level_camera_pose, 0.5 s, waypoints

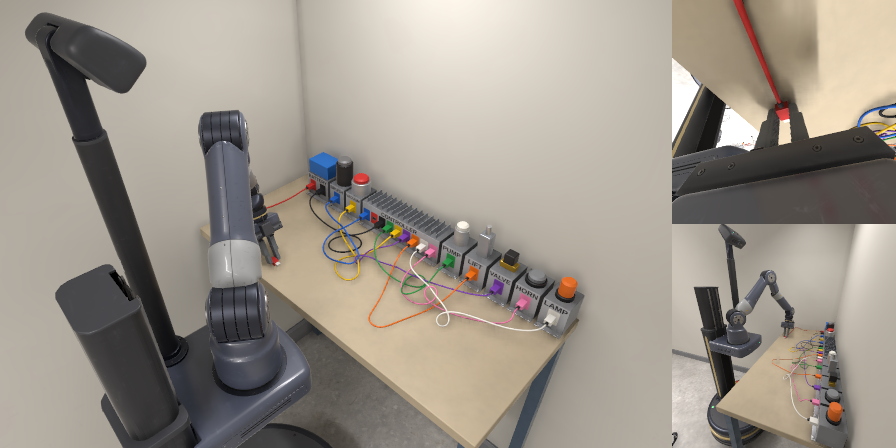R -208 921 1068, 29 90 -31, 74 -1 67, 17. Base. Camera 939, -2 60 80, 100 3 0
R448730517529590469574499567017 B500500500

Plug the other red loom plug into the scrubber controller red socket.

R450713518531590470570499571000
